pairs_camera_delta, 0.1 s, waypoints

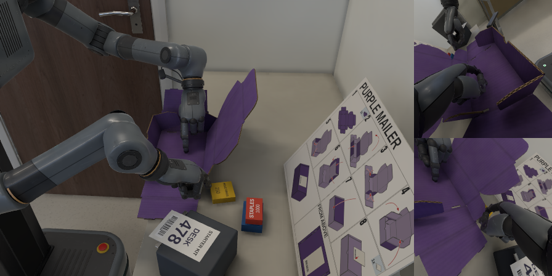R -51 135 790, 4 80 60, 91 -27 30, 0, tips 35 77 95, 30 111 120, 6 41 65, -13 38 59. L -51 -8 1027, 1 78 63, -8 -63 77, 0, tips 35 -77 95, 30 -110 120, 6 -40 64, -13 -37 59. Base. Camera 1394, -2 -81 -59

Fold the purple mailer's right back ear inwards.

R: position x=-25 y=-12 z=+9 rotation rx=+0.3 ry=-6.4 rz=-4.9 thumb thumb_x=+0 thumb_y=+0 thumb_z=+0 index index_x=+0 index_y=+0 index_z=+0 middle middle_x=+0 middle_y=-1 middle_z=+1 ring ring_x=+0 ring_y=+0 ring_z=+0 | L: position x=-1 y=+11 z=+14 rotation rx=+4.5 ry=-0.7 rz=-0.1 thumb thumb_x=+0 thumb_y=+1 thumb_z=+0 index index_x=-1 index_y=+13 index_z=+4 middle middle_x=+0 middle_y=+0 middle_z=+0 ring ring_x=+0 ring_y=+0 ring_z=-1 | base forward=+0 left=+0 turn_left=+0.0
